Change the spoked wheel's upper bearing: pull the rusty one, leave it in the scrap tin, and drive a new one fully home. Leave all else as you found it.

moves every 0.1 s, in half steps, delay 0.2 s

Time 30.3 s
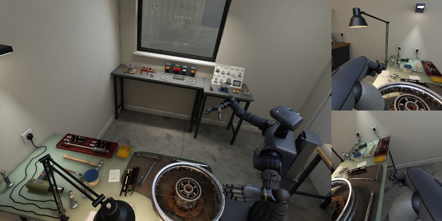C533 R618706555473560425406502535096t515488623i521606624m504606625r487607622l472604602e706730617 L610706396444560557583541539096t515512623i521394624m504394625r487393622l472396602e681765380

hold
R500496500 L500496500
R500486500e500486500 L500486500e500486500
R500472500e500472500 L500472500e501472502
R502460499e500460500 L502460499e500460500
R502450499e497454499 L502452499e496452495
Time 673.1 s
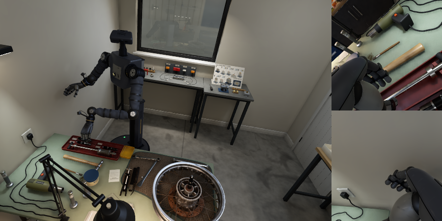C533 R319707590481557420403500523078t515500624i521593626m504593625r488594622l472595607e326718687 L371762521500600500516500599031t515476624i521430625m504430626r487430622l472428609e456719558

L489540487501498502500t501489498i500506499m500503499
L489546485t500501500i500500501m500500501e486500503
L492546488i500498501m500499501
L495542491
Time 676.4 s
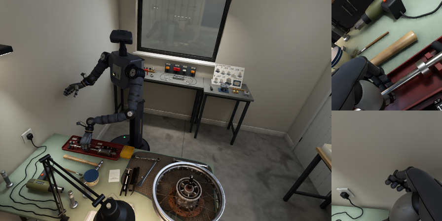C533 R319707589481557420403500523078t515500624i521593626m504593625r488594622l472595607e326718687 L368785516500600500516500599006t515466624i521444625m504444625r487443622l472448609e450721562

hold
L498496501
L494496502t501482494i499509497m500505498
L491496503t502481493i499510496r501504498
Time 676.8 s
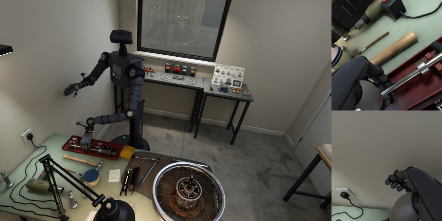C533 R319707589481557420403500523078t515500624i521593626m504593625r488594622l472595607e326718687 L368785516500600501516500599007t515466624i521444626m504444626r487443622l472448609e450721562

L487496504
L482496504
L477496506l500501500
L473496507
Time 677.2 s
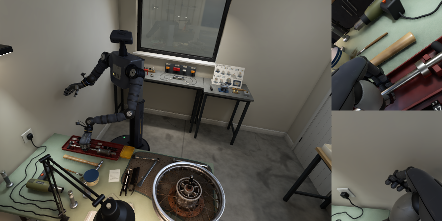C533 R319707589481557420403500523078t515500624i521593626m504593625r488594622l472595607e326718687 L367785516500600501516499599006t515466624i520444625m504444626r487443622l472448609e448721562

L471496508
L473496509
L474496511
L472496511
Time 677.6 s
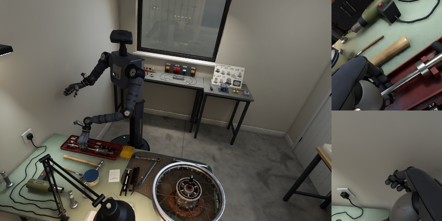C533 R319707589481557420403500523078t515500624i521593626m504593625r488594622l472595607e326718687 L362785517500600500516500599007t515466624i520445625m504444626r488443622l472448610e444721563

L470496510
L470496510
L472496509
L473496509
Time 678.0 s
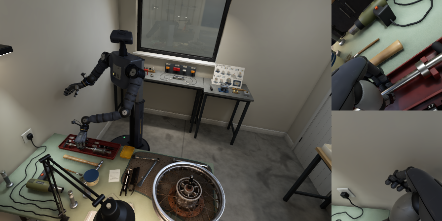C533 R319707589481557420403500523078t515500624i521593626m504593625r488594622l472595607e326718687 L357785519500600501516499599007t515466624i520445625m504444626r488443622l472448610e439721564

L478496509
L484496508
L487496506
hold
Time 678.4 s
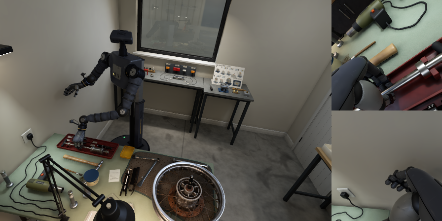C533 R319707589481557420403500523078t515500624i521593626m504593625r488594622l472595607e326718687 L353785520500600500516500599007t515466624i520445625m504444626r488443622l472448610e434720565

hold
Lt504482494i500509497r500503499l501501499
hold
hold
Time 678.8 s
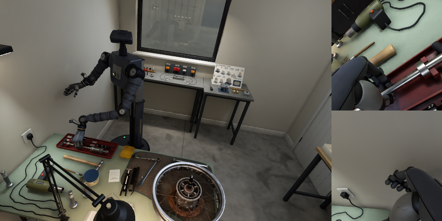C533 R319707589481557420403500523078t515500624i521593626m504593625r488594622l472595607e326718687 L352785521500600500516500599007t515466624i520445625m504444626r488443622l472448610e433720565

L498496501
L500496500t504483494i500507497m500504498
L503496501
L506496500t503484495l499500500e508498493
L510496499500498500500t503483494e510500492
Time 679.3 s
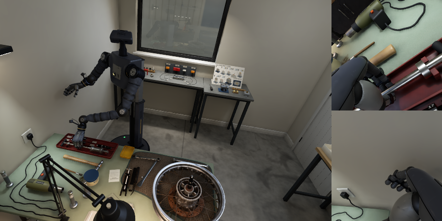C533 R319707589481557420403500523078t515500624i521593626m504593625r488594622l472595607e326718687 L352785521500600500516500599007t515466624i521445625m504444626r487443622l473448609e433720565

L510498499t503481493i499508497e509502495
L508498499e508502497
L508496499t502486496i500506498m500503499l500501500e506500500
Lt501495499i500502500m500501500r500501500e504500501
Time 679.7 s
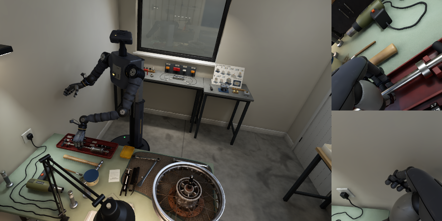C533 R319707589481557420403500523078t515500624i521593626m504593625r488594622l472595607e326719687 L353785520500600500516500599007t516466624i521444625m504444626r487443622l472448609e435720564

Lt500501500i500499500m500499500r500499500l500499500
L501498502t500502500i500498500m500498500r500498500l500497500
Lt500503499i500497499m500497499r500496500l500495500
Lt500504500i500496500m500496500r500496500l500495500
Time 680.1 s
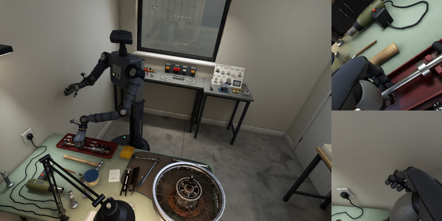C533 R319707589481557420403500523078t515500624i521593626m504593625r488594622l472595607e326718687 L354784520500600500515500599010t515468625i521443626m504443626r487442622l473448609e436720564

Lt500510500i500488500m500488500r500490500l499487500
Lt500507500r500490500l500485500
Lt500504500l500488500
Ll500493500
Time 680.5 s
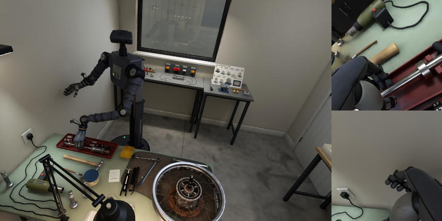C533 R319707590481557420403500523078t515500624i521593626m504593625r488594622l472595607e326718687 L354784520500600500515500599020t515472624i521438626m504437626r487437622l472441609e436720564

Ll500497500
hold
L500498500
L500490500
L500480500
